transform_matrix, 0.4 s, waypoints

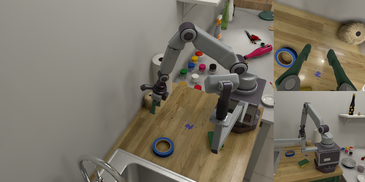R 374 208 109, 19 9 -98, 3 -100 -8, 50. Camera -100 1068 1128, 41 -61 -67, -87 -49 -9
matrix: 0.982 0.031 0.188 0.374 0.015 -0.996 0.085 0.208 0.190 -0.081 -0.978 0.109; gripper: 0.050

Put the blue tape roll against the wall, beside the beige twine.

matrix: 0.996 0.068 0.052 0.295 0.067 -0.997 0.032 0.336 0.054 -0.028 -0.998 0.094
